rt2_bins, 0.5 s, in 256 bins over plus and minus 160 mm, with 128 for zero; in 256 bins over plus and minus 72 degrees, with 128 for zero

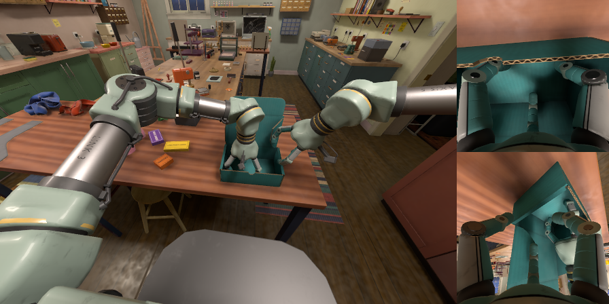R 517 -122 115, 29 35 -89, -32 91 26, 72, tips 0 -43 146, 38 22 146, -38 24 147. L 499 11 17, 0 -1 -100, -46 89 -1, 80, tips 0 47 147, 42 -24 147, -42 -24 147. Base. Camera 103 12 470, 73 11 -68, 14 -99 0

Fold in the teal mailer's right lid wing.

0 126 112 128 133 131 134 125 128 128 128 128 128 128 129 127 128 128 128 128 128 128 128 108 128 129 128 128 128 128 128 128 128 128 128 128
